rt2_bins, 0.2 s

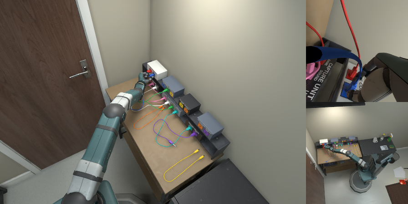R 658 -633 161, 15 -96 -23, 97 10 21, 8, tips 14 31 124, 16 63 125, 6 45 63. Base. Camera -153 -144 977, 55 -35 -76, -51 -86 3

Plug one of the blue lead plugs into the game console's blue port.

0 128 128 128 128 128 128 223 129 128 129 128 129 128 128 128 131 128 128 128
